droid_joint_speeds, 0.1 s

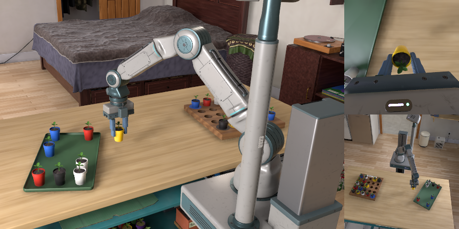R joints -27 39 4 87 -2 54 23, 558 283 83, -1 1 -100, 14 -99 -1, 40. Torso joints 504. Base. Camera -780 771 779, 81 -44 -40, -46 -89 3

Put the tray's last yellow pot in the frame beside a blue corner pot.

[0.42, -0.09, -0.02, 0.12, 0.01, -0.02, -0.43, 0.73, 0.000, 0.000, 0.000, 0.00]
